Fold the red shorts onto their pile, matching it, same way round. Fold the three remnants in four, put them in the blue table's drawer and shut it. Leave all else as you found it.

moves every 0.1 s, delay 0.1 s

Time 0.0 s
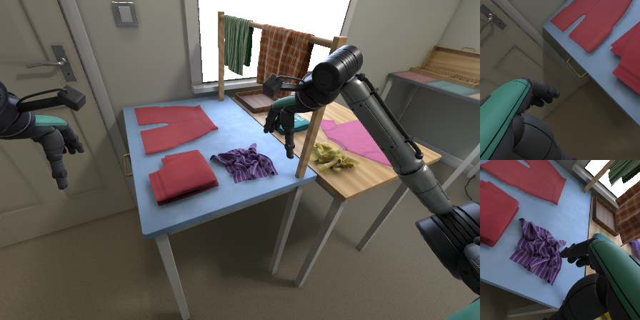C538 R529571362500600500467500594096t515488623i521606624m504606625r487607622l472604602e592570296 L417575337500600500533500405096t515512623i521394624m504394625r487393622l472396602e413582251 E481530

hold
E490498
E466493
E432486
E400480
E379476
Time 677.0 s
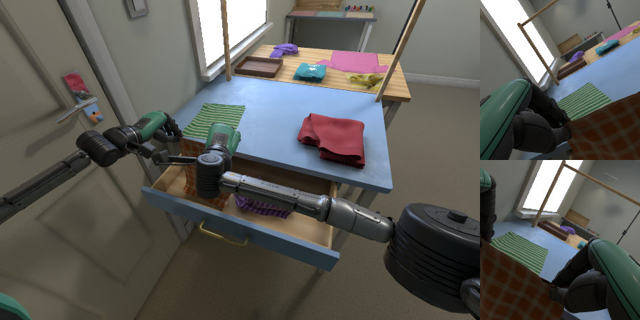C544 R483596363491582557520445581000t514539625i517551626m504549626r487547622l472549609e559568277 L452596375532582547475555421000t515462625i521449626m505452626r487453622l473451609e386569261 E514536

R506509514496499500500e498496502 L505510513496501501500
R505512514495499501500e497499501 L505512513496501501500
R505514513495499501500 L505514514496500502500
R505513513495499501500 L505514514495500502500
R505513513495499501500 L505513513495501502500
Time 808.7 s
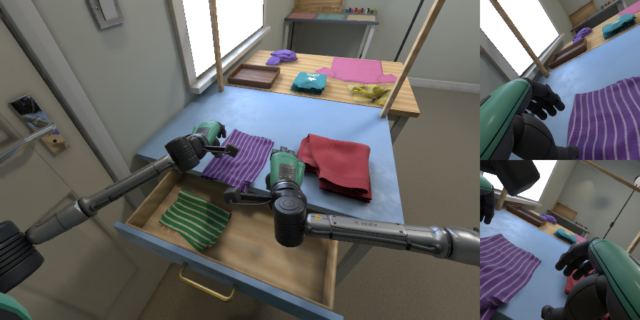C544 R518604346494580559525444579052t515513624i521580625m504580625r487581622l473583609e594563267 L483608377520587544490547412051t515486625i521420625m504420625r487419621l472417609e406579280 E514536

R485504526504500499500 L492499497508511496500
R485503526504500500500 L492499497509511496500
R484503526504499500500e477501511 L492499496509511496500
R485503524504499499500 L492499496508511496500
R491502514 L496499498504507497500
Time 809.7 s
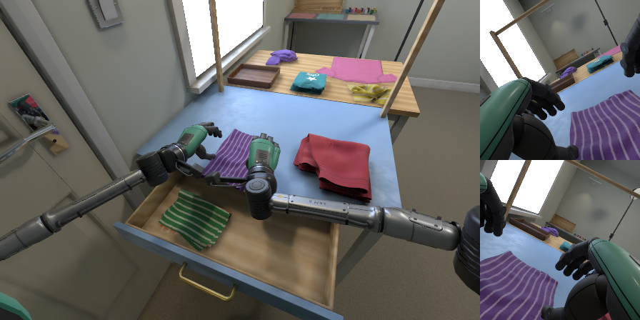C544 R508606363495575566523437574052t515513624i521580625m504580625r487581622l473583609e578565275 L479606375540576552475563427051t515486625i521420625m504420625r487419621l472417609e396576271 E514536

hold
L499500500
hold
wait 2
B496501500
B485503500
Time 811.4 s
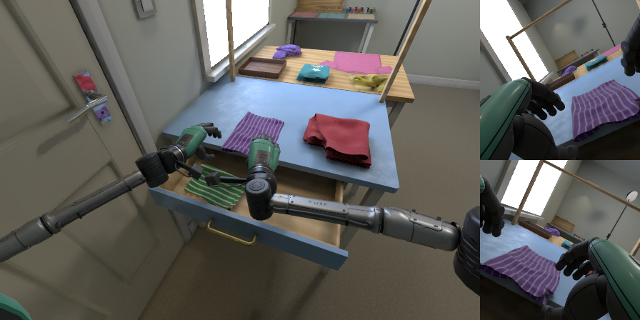C544 R508606364495575566523437574052t515513624i521580625m504580625r487581622l473583609e578565275 L478606375540575552475564427051t515486625i521420625m504420625r487419621l472417609e396576271 E514536

hold
hold
hold
hold
hold
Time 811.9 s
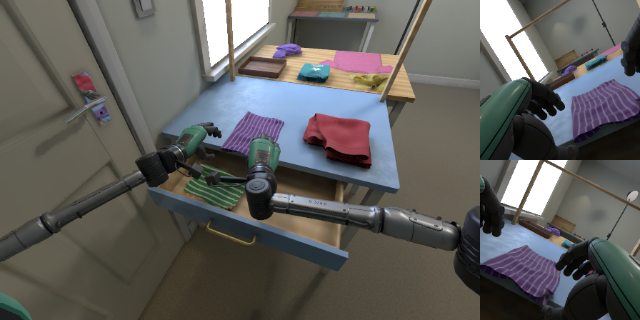C544 R508606364495575566523437574052t515513624i521580625m504580625r487581622l473583609e578565275 L478606375540576552475563427051t515486625i521420625m504420625r487419621l472417609e396576271 E514536

hold
hold
R500508500502500500500 L500507500502500499500
R500516501504501499500 L501516502504499498500
R500520502505501499500 L501521502504499498500
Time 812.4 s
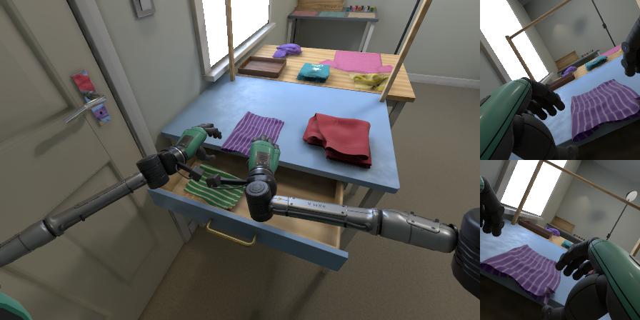C544 R508609364496574567523435573052t515513624i521580625m504580625r487581622l473583609e578566274 L478609375541574553475565428051t515486625i521420625m504420625r487419621l472417609e397578270 E514536

R500520503505501499500 L500520502504499498500
R501519502505501499500 L500520502505499498500
R501519502505501500500e489508498 L500520502505499498500
R500520502505501500500e488508499 L500520502505499498500
R500517502505501499500e488509498 L500519501504499498500
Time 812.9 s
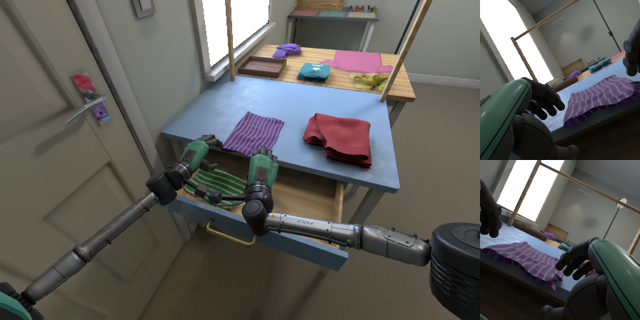C544 R509620365498567574524429566052t515513624i521580625m504580625r487581622l473583609e572572273 L479619377543568560479572434051t515486625i521420625m504420625r487419621l472417609e408593262 E514536

R500511500e493506498 L501512500
R500503500501500500500 L501503500
hold
hold
hold
hold
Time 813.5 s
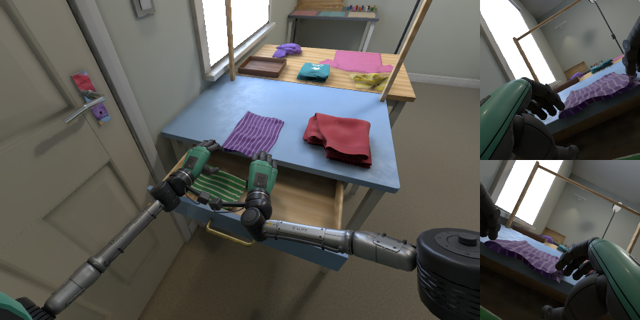C544 R509623366499565576524426563052t515513624i521580625m504580625r487581622l473583609e569574272 L479623377543565562481574436051t515486625i521420625m504420625r487419621l472417609e416598258 E514536

hold
L501499500
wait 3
R501499504t500495500i500505500m500506500r500506500l500506500 L501499504t500506500i500495500m500494500r500495500l500495500
R502498509t500493500i500507500m500507500r500507500 L503498508500501499500t500507500i500493500m500493500r500493500l501495500
R502497511l500505500 L505497509500502499500
R502498511l500502500 L505497510500502500500
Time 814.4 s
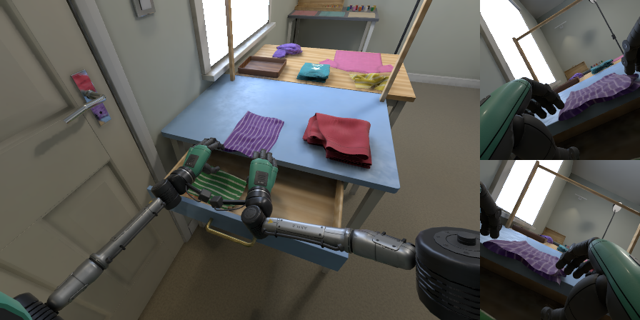C544 R509623368499565576524426563060t515510624i521584625m504584625r487585622l472588609e568574273 L480623379544565562481574436060t515490625i521416625m504416625r487415621l472413609e416598260 E514536

R502498511 L504497510l500499500
R502497510500500501500 L504498509500502500500
R502497510 L504497509l500499500
R503498510 L504497509500501500500l500499500
R503499510 L504499510
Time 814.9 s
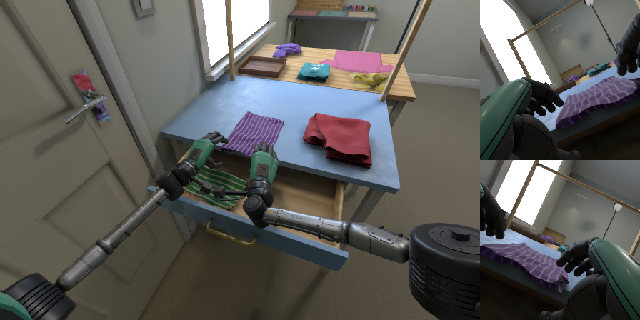C544 R510622374498565576524426563066t515506624i521587625m504587625r487588622l472590609e566573273 L483622384546565560479574436065t515493625i521413625m504413625r487412621l473411609e417596267 E514536

R503499510 L504499511
R503499510 L505499510
R504499510 L505499510
R505499510 L504499510
R504499511 L504500510
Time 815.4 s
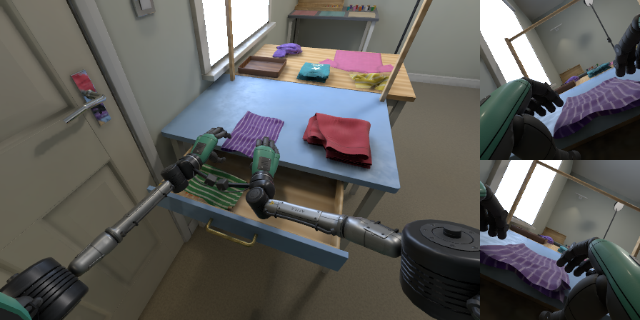C544 R512622379498565576524427563066t515506624i521587625m504587625r487588622l472590609e563572274 L485621390546565560478574436065t515493625i521413625m504413625r487412621l473410609e421594272 E514536

R503499511 L504500510
R504500509 L504500510
R503502506 L502502506
R500504502 L501504502
R500506500e495507496 L500506500
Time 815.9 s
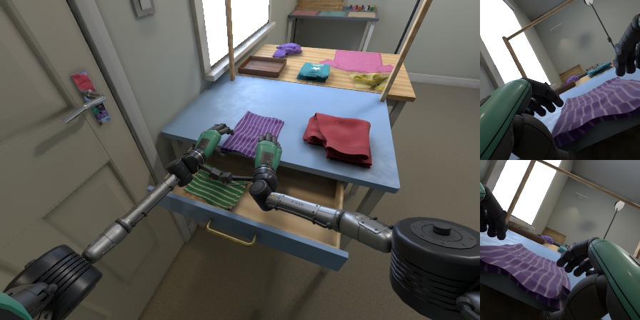C544 R514622384498565576525427563066t515506624i521587625m504587625r487588622l472590609e560572275 L487622395546565560478574436065t515493625i521413625m504413625r487412621l473410609e425593276 E514536

R501506500e495509494 L500506500
R500506500e495507496 L500506500
R500505500e495505497 L500506500
R500503500
L500500500500500499500
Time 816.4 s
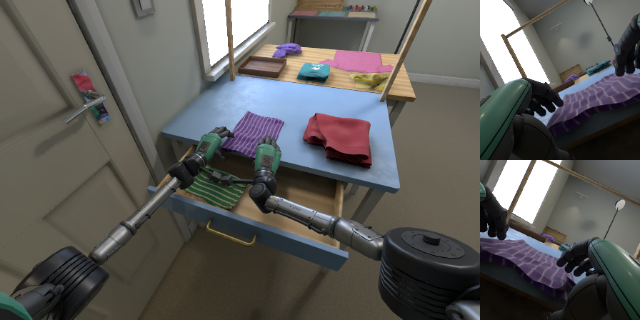C544 R514625385498565576524427563066t515506624i521587625m504587625r487588622l472590609e557576273 L487625395546565560478574436065t515493625i521413625m504413625r487412621l473410609e427594276 E514536

hold
hold
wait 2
R500501500 L500501499
R500503500 L500503499
R500504499e496506496 L500505500
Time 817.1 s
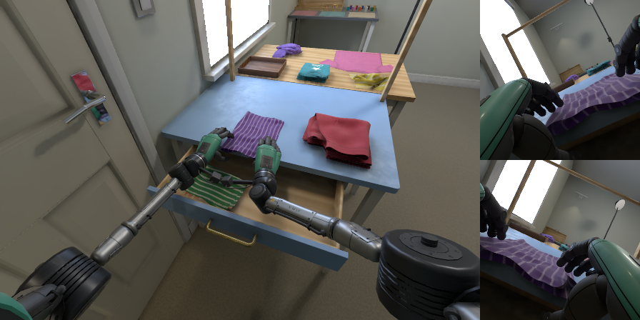C544 R514626385498565576524427563066t515506624i521587625m504587625r487588622l472590609e556576273 L487626395547565560479574436065t515493625i521413625m504413625r487412621l473410609e428595276 E514536

R500504500e496506496 L501505500
R500504500 L501504500
R500504500 L500504500
R499502498 L499502498
R498500496 L499500496
